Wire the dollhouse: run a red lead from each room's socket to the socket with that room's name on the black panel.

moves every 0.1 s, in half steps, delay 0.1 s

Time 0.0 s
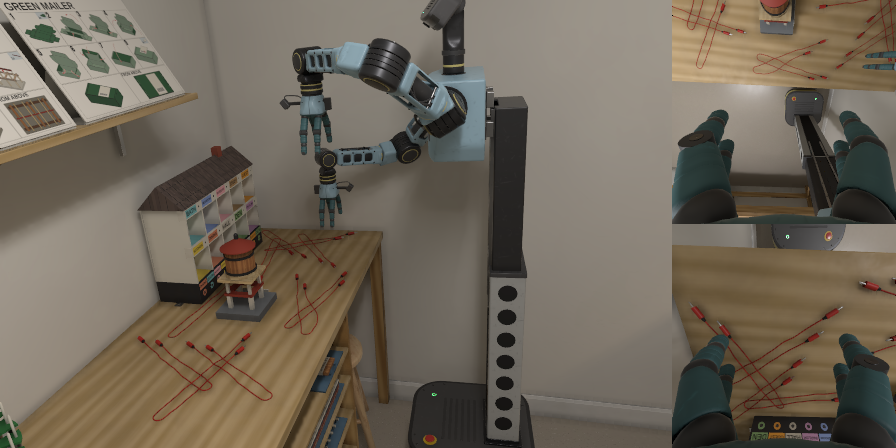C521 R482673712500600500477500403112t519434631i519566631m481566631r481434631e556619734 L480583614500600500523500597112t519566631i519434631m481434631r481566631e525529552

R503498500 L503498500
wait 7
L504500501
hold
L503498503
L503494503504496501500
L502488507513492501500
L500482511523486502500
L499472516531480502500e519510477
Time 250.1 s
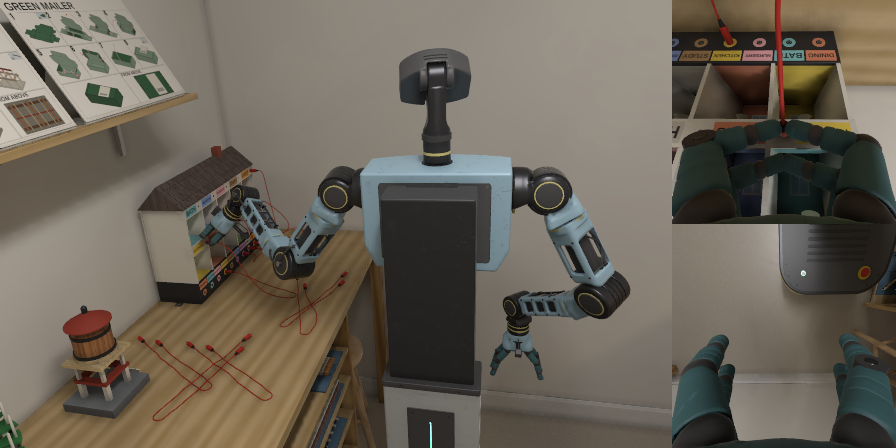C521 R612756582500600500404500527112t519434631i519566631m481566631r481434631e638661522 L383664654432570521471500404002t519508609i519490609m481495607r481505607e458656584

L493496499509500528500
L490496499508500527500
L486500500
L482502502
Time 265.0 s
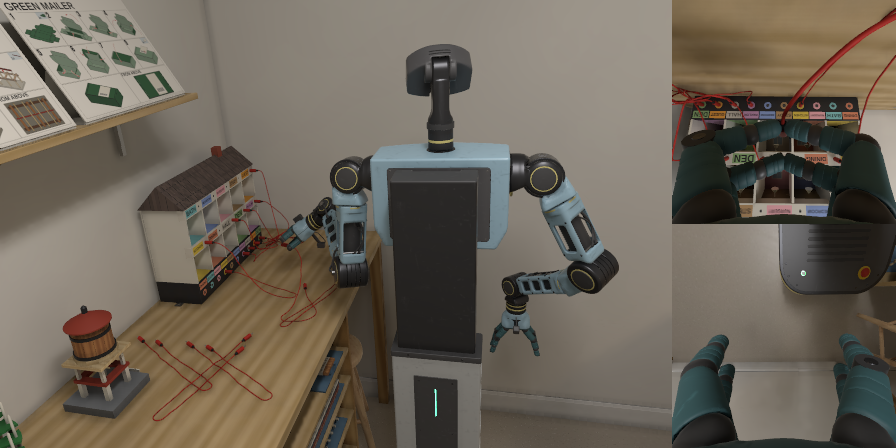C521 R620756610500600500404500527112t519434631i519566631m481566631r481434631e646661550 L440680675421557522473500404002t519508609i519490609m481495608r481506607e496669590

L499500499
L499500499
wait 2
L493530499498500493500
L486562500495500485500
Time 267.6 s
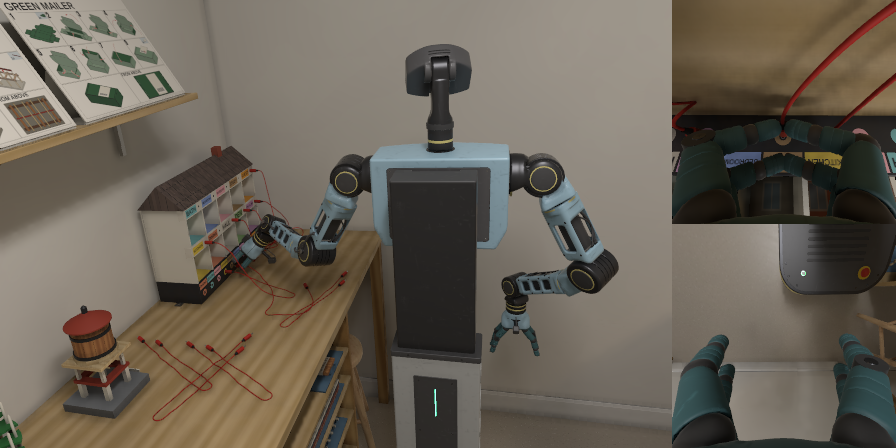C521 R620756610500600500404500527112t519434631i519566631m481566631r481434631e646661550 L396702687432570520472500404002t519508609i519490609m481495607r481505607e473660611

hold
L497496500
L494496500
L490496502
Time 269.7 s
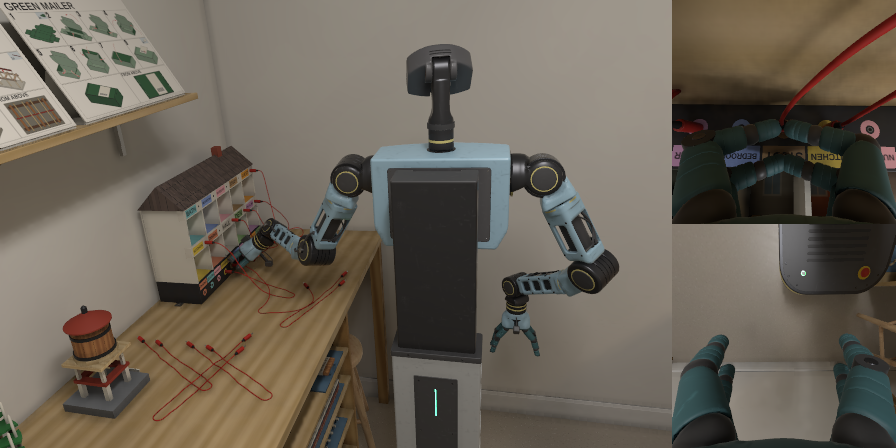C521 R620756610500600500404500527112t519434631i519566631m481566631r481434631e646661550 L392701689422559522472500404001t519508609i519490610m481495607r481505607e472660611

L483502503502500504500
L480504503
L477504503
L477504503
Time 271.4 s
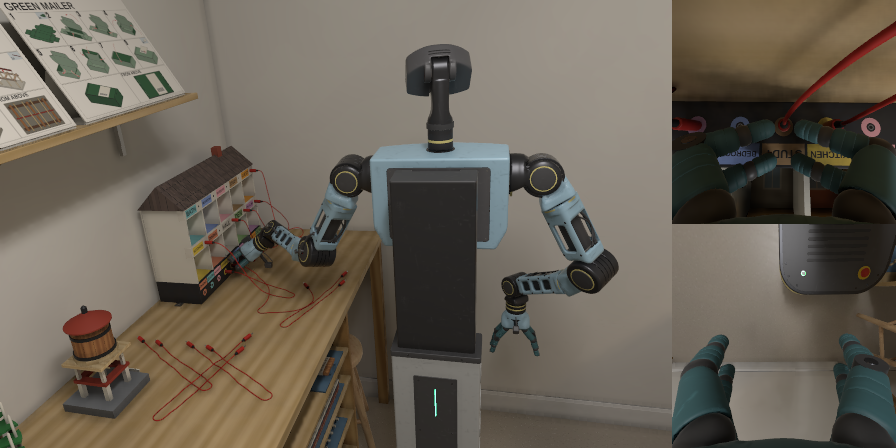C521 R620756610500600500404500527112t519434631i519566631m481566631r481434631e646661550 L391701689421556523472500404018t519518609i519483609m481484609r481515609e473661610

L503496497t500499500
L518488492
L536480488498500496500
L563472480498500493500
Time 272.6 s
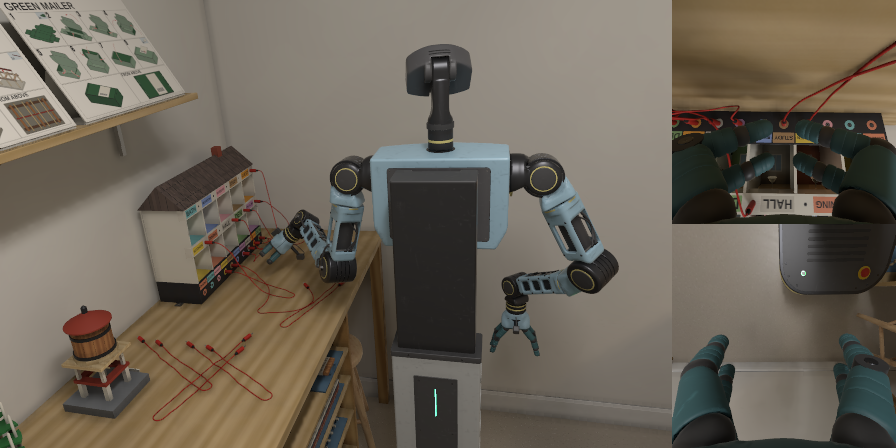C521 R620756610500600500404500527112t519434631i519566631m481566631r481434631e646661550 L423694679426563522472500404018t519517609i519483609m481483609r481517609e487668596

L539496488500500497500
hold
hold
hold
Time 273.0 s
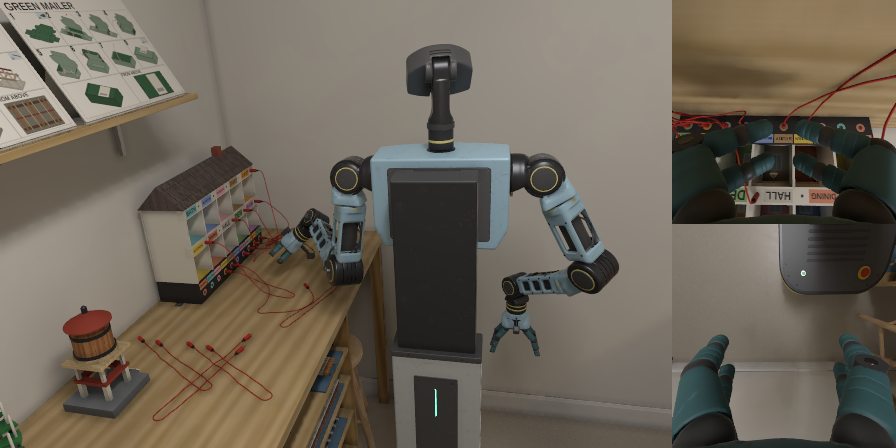C521 R620756610500600500404500527112t519434631i519566631m481566631r481434631e646661550 L430694677427564522472501404018t519517609i519483609m481483609r481517609e492669593

L500500497
R501496499 L500494497
R501482499e500484500 L500482497e504484501
R500464497e500466500 L500464497e504466501
R500446497e501448499 L500446497e504450501
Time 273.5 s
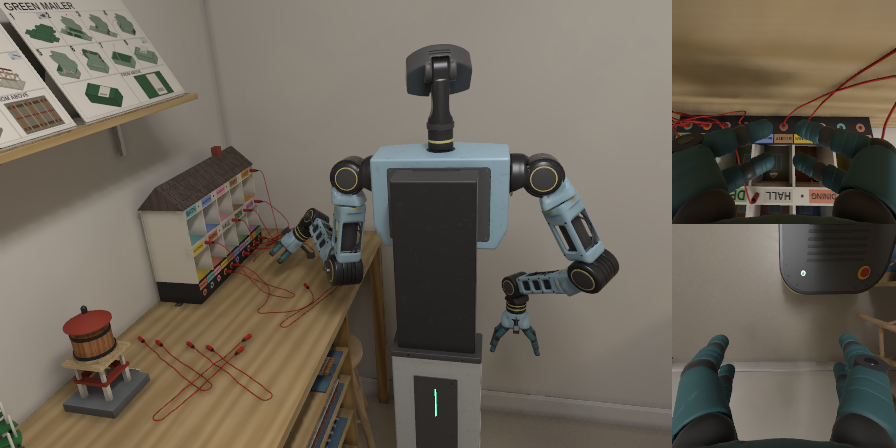C521 R620755610500600500404500527112t519434631i519566631m481566631r481434631e646661550 L430693677427564521472501404018t519517609i519483609m481483609r481517609e492669593

R500436497e504442498 L500436497e501444501
R500436497e504442498 L500436497e500444503
R499438499e501444499 L501438499e499446501
R500450500e499448501 L501448499e500446500
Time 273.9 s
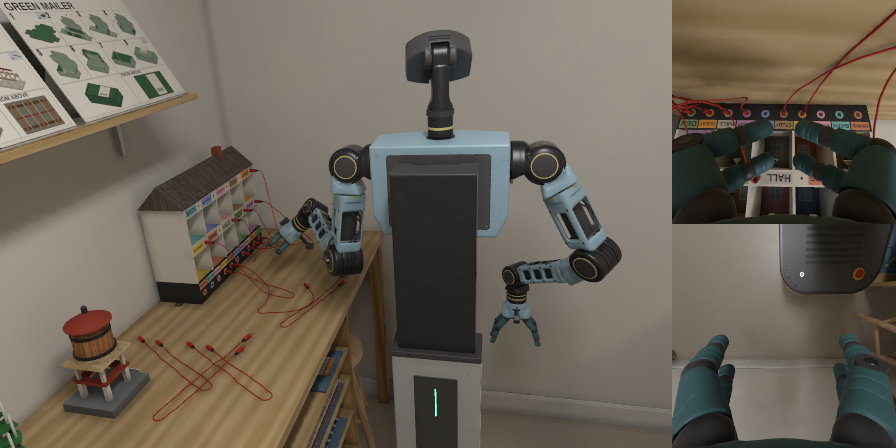C521 R620746610500600500404500527112t519434631i519566631m481566631r481434631e647652550 L430683677427564521472501404018t519517609i519483609m481483609r481517609e493660593

R500464500e493456504 L501464499e501452499
hold
L500494497
hold
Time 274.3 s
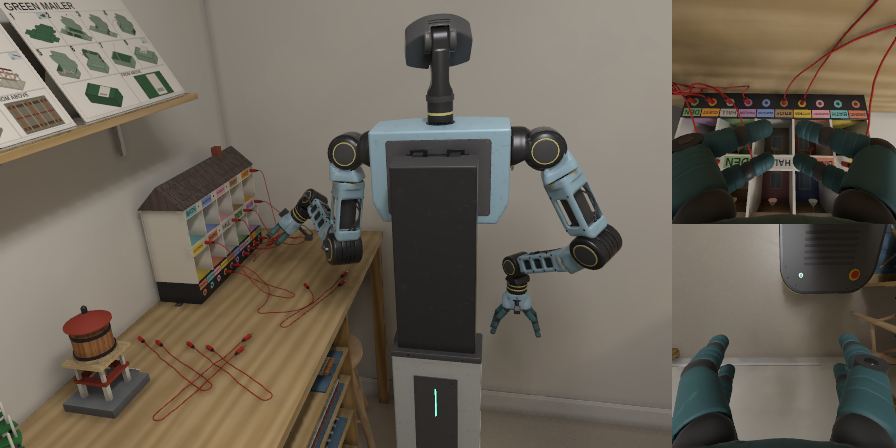C521 R620739610500600500404500527112t519434631i519566631m481566631r481434631e646644550 L430677678427565521473501404018t519517609i519483609m481483609r481517609e493652593

hold
hold
L504496493500508500500
L511496488500518500500
L521496475499530499500
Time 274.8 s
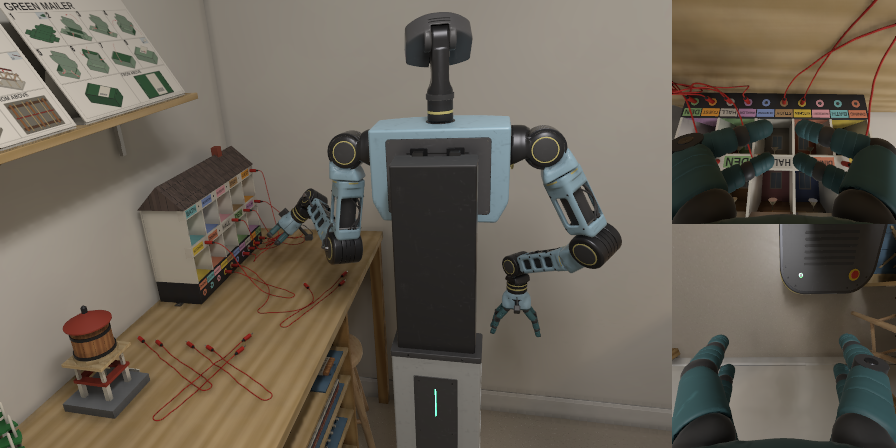C521 R620739610500600500404500527112t519434631i519566631m481566631r481434631e646644550 L431676677427564522472501404018t519517609i519483609m481483609r481517609e493652593

L531498464500538497500
L541500454498544496500
L548506446498546496500
L552514442497546497500
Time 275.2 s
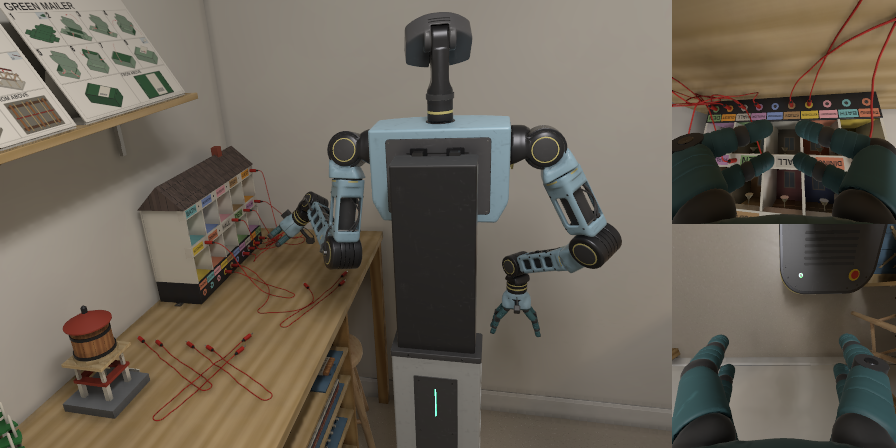C521 R620739610500600500404500527112t519434631i519566631m481566631r481434631e646644550 L435676673433566535454500411018t519517609i519483609m481483609r481517609e492650580

L555520439497548497500
L556530438497548497500
L556538438497548497500
L553548440497548497500
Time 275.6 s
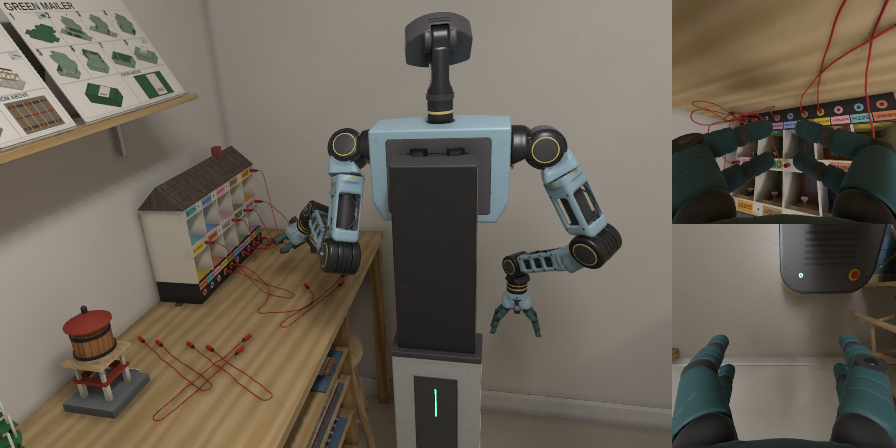C521 R620739610500600500404500527112t519434631i519566631m481566631r481434631e646644550 L444679664446567550432500427018t519517609i519483609m481483609r481517609e490644561

L551556443497546497500
L543560455497542497500
L534558464499538499500
L523550475499530499500
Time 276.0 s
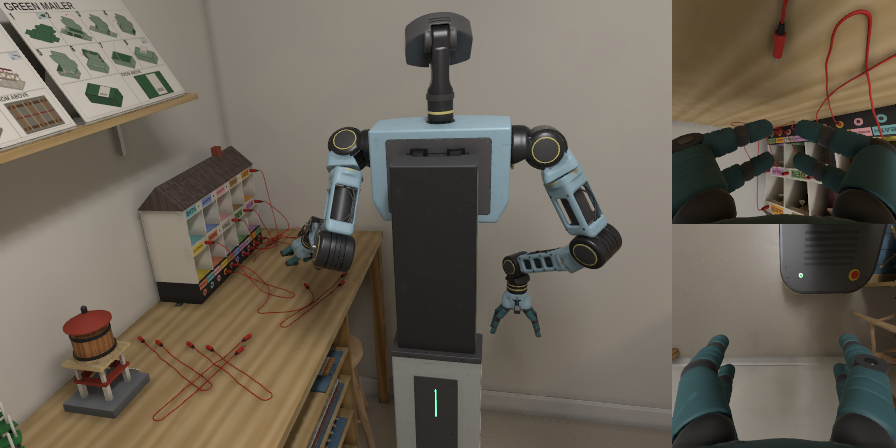C521 R620739610500600500404500527112t519434631i519566631m481566631r481434631e646644550 L453688655461568562415499447018t519517609i519483609m481483609r481517609e487633548

L516538483499522499500
L508524491
hold
hold
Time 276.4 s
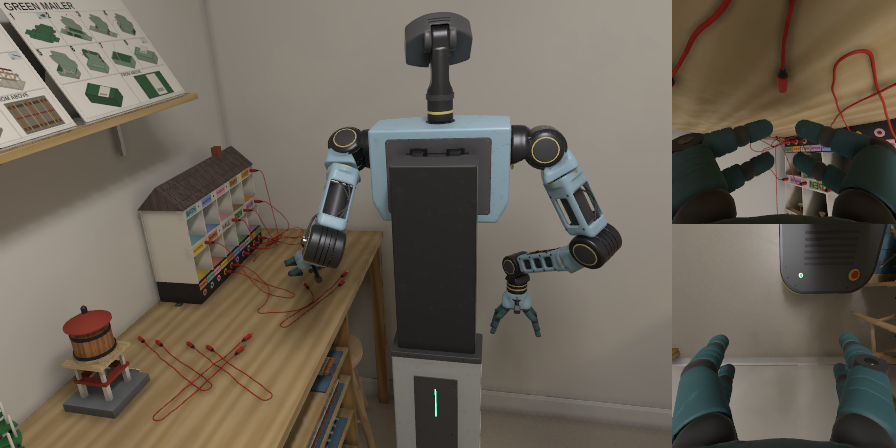C521 R620739610500600500404500527112t519434631i519566631m481566631r481434631e646644550 L457695652471569566409500460018t519517609i519483609m481483609r481517609e482629545

hold
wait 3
L501500501
hold
L501500501
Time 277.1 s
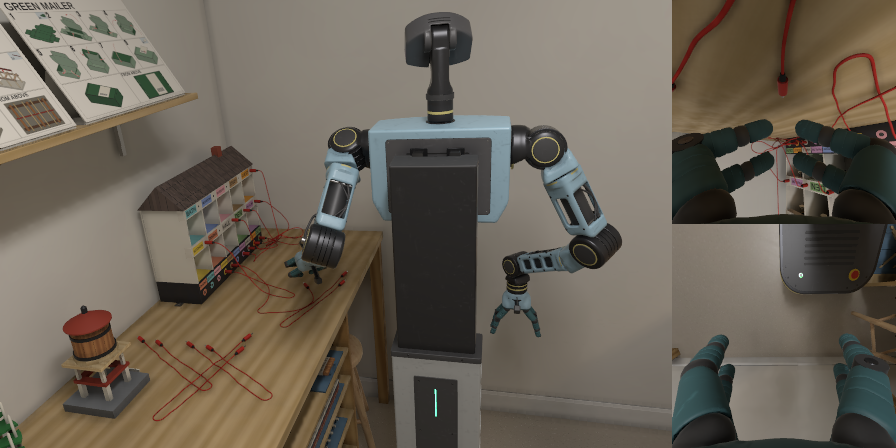C521 R620739610500600500404500527112t519434631i519566631m481566631r481434631e646644550 L457695652471569566408500460018t519517609i519483609m481483609r481517609e482629545

hold
hold
L500528500
L500554500
L501568499
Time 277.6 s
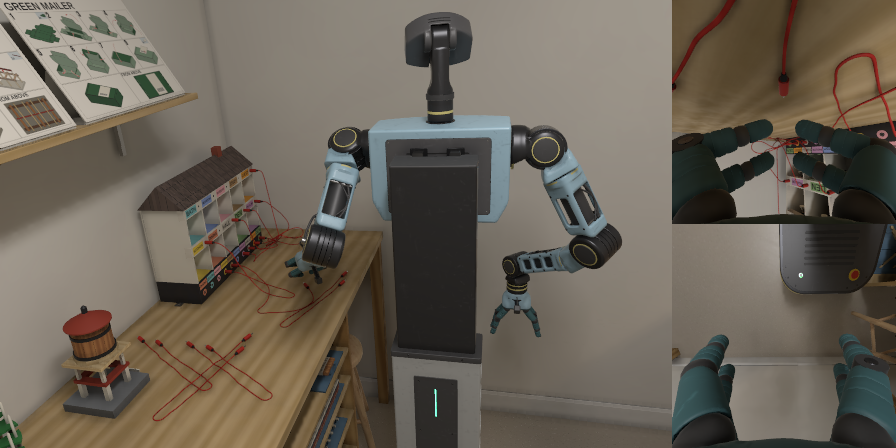C521 R620739610500600500404500527112t519434631i519566631m481566631r481434631e646644550 L457696652471569566408500460018t519517609i519483609m481483609r481517609e482629545

L501560499
L501542499
L500528497
hold
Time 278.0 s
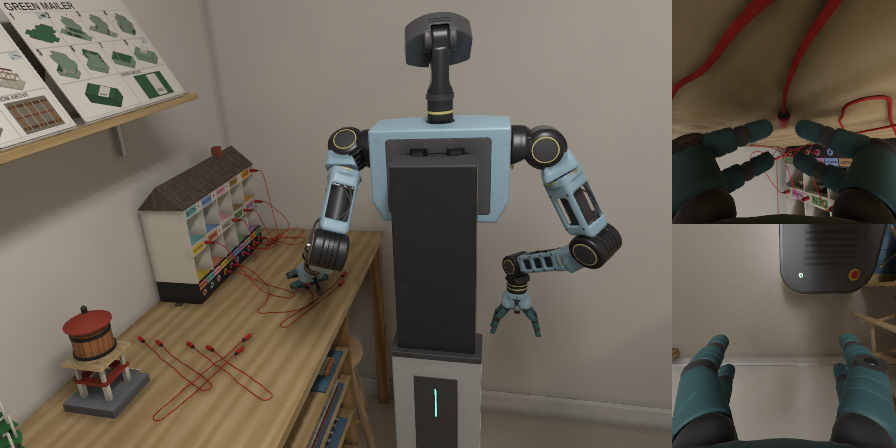C521 R620739610500600500404500527112t519434631i519566631m481566631r481434631e646644550 L457706652471569566408500460018t519517609i519483609m481483609r481517609e485633548

L499506499
hold
Lt500495500i500505500m500505500r500495500
hold
Lt500495500m500505500r500495500
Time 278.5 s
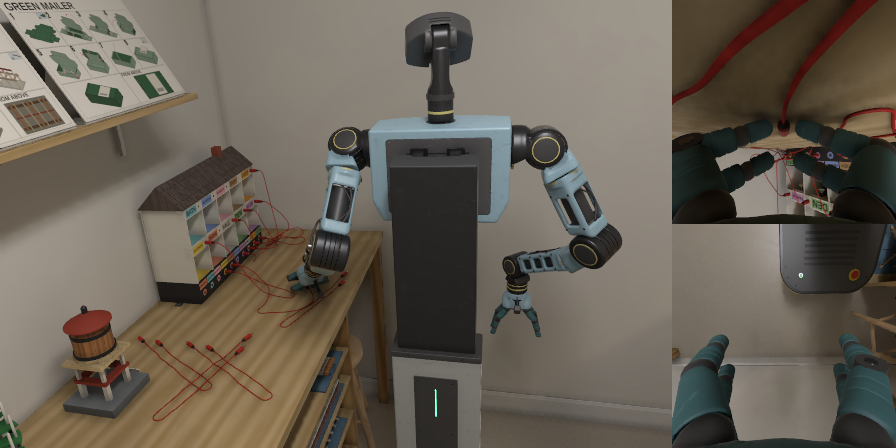C521 R620739610500600500404500527112t519434631i519566631m481566631r481434631e646644550 L457708652471569566408500460017t519517609i519483609m481483609r481516609e485634549

L500502500t500495500i500505500m500505500r500495500
Lt500495500i500505500m500505500r500495500
Lt500495500m500505500r500495500
Lt500495500i500505500m500505500r500495500
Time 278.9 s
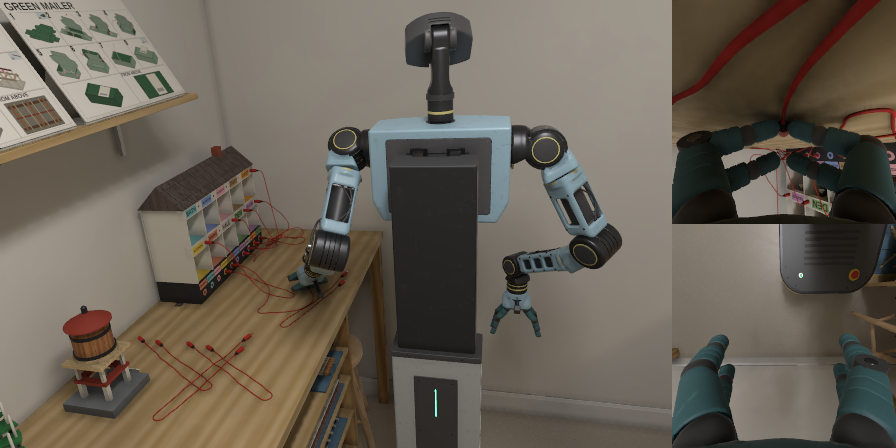C521 R620739610500600500404500527112t519434631i519566631m481566631r481434631e646644550 L457708652471569566408500460005t519510609i519489609m481490609r481510609e485634549

Lt500501500i500499500m500505500r500496500
Lt500498499i500503498m500502498r500497498
R500500500 Lt500496496i500507495m500505495r500495495
L499500499t500494495i500510493m500507492r500492492
L499494499
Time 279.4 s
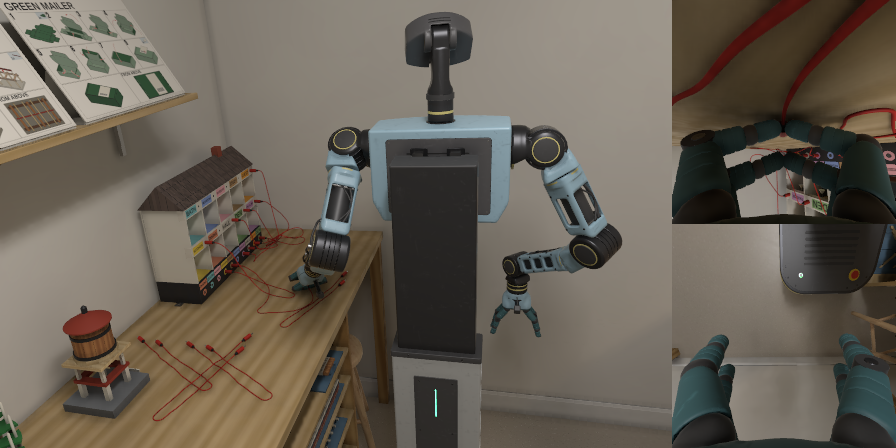C521 R620739610500600500404500527112t519434631i519566631m481566631r481434631e646644550 L457708652471569566408500460002t519508609i519490609m481493609r481506609e485634549

L499484499m500507494
L500470500t500495497i500507495m500504497r500496497
L500458500t500497498i500505497m500502499r500498499
L500452500
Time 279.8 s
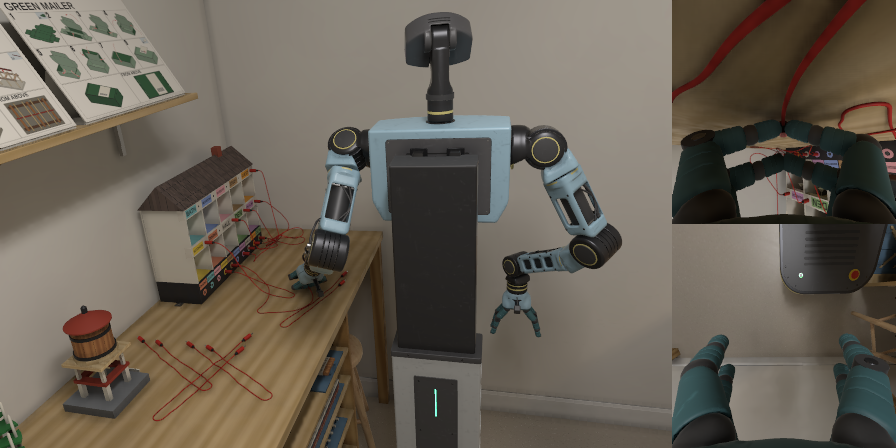C521 R620739610500600500404500527112t519434631i519566631m481566631r481434631e646644550 L457706652471569566408500460002t519508609i519490609m481494607r481505607e484633548

L500454500
L500466500
hold
hold
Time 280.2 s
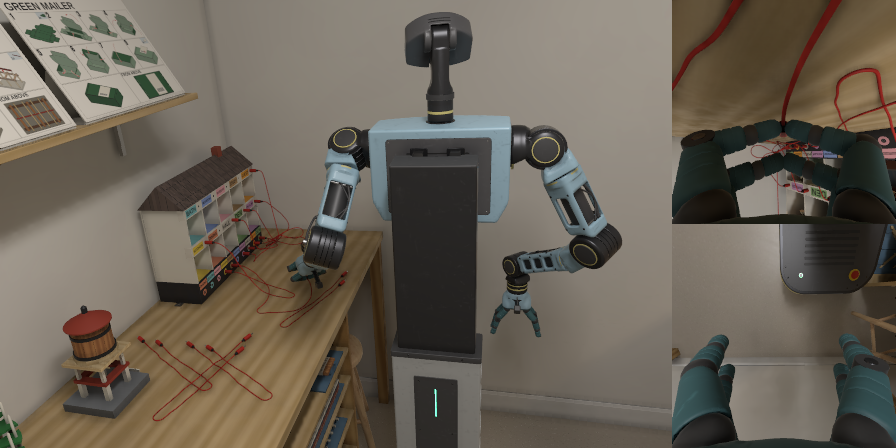C521 R620739610500600500404500527112t519434631i519566631m481566631r481434631e646644550 L457699652471569566408500460002t519508609i519490609m481494608r481506608e482630546

hold
hold
L495482511500494500500t500495497i500508495m500505497r500495496
L485460524500486500500t500493495i500511492m500508494r500492493
L473434546500476500500r500491493
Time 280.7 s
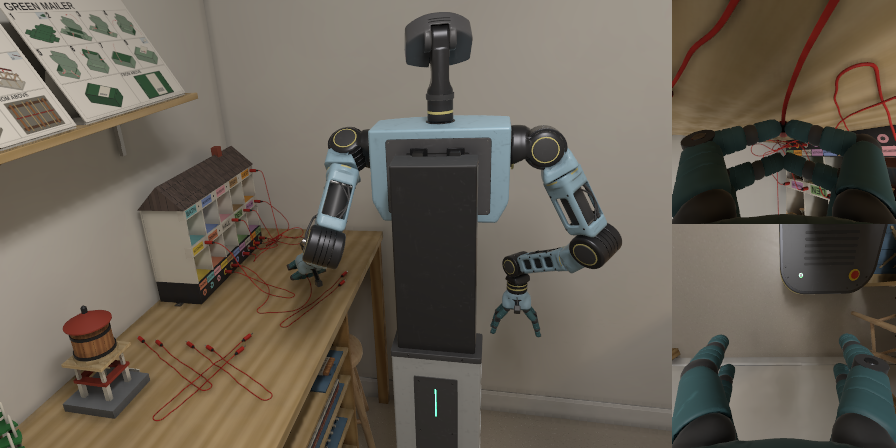C521 R620739610500600500404500527112t519434631i519566631m481566631r481434631e646644550 L457698652471569566409500460002t519508609i519490609m481494608r481506608e482630546

L466416559500472500500m500508494
L461404570500470500500r500492494
L461400573500472500500e488552577
L461398576500472500500t500492494i500512491m500509493r500491493e483552591
